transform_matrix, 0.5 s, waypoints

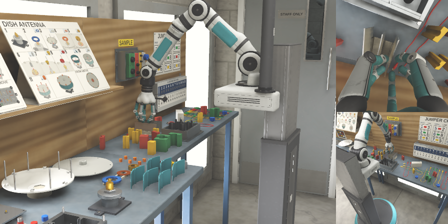R 594 102 84, 7 1 -100, 52 85 4, 34, tips 0 -26 146, 24 -8 147, 15 20 146, -15 20 146, -24 -8 147. Base. Camera -515 1938 540, 46 -87 -19, -88 -47 0
matrix: -0.849 0.523 0.073 0.594 0.525 0.851 0.005 0.102 -0.059 0.043 -0.997 0.084; gripper: 0.034; thumb: 0.000 -0.026 0.146; index: 0.024 -0.008 0.147; middle: 0.015 0.020 0.146; ring: -0.015 0.020 0.146; little: -0.024 -0.008 0.147
base: 0.000 0.000 0.000

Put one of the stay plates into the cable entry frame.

matrix: -0.849 0.523 0.073 0.595 0.525 0.851 0.005 0.105 -0.059 0.043 -0.997 0.064; index: 0.025 -0.007 0.146; middle: 0.015 0.020 0.147; ring: -0.015 0.020 0.147; little: -0.025 -0.007 0.146
